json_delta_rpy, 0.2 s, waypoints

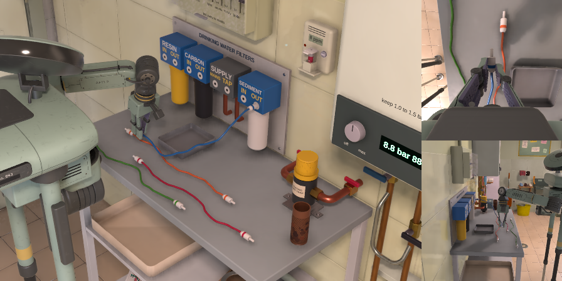R 575 232 78, 2 28 -96, 100 8 5, 14. Base. Camera -373 -1306 1190, 53 66 -54, 78 -62 0

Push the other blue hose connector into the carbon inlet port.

{"arm": {"position": {"x": 17.1, "y": 6.5, "z": 19.0}, "rotation": {"roll": 0.9, "pitch": -1.3, "yaw": -9.5}, "grip": 0.00}, "base": {"forward": 0.2, "left": 0.0, "turn_left": 0.0}}
